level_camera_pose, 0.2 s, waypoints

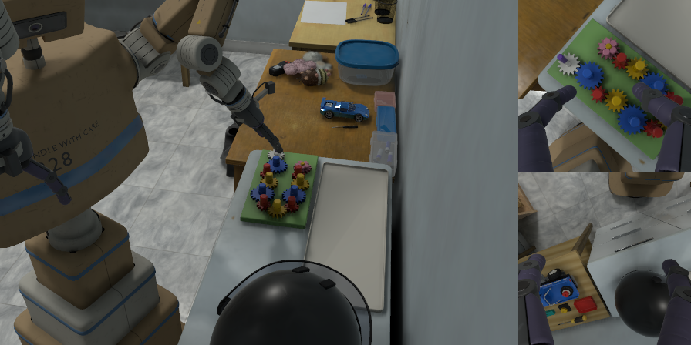R -326 499 547, 0 100 0, 57 0 83, 126, tips 0 -74 146, 0 74 147. L 23 724 1091, 45 85 26, 50 0 -86, 62, tips 0 39 146, 0 -40 147. Base. Camera 856, 0 60 80, 100 0 0
R418625387500600500557500583126t500500500i500500500 L506681523545585526550500414062t500500500i500500500 B500500500

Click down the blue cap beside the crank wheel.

R418625386 L500671508550585516531500405070t500504499i500497499
